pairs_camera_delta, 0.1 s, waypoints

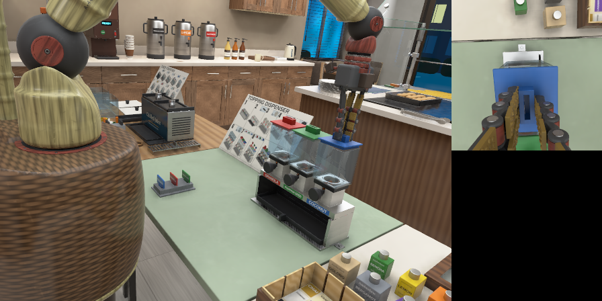R 316 -48 892, -10 95 30, -82 9 -57, 17. Base. Camera 1337, 8 -93 -36

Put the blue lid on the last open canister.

position x=+0 y=+2 z=+1 rotation rx=-0.4 ry=+0.4 rz=+0.3 grip=-8 | base forward=+0 left=+0 turn_left=+0.0
